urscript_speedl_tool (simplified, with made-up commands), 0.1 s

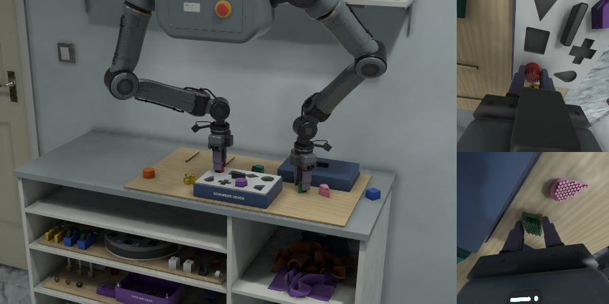R 266 892 2115, 0 100 0, 44 0 -90, 40. L -25 841 2166, 0 100 0, -38 0 -93, 32. Base. Camera 928, 0 34 94, 100 -1 0

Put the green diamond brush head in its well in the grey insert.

right: speedl(in_tool([0.000, 0.000, 0.000, 0.00, 0.00, 0.00]), a=5)
right: rq_move(236)
left: speedl(in_tool([0.000, 0.000, 0.019, 0.00, 0.00, 0.00]), a=5)
left: rq_move(255)
set_base([0.000, 0.000, 0.00])
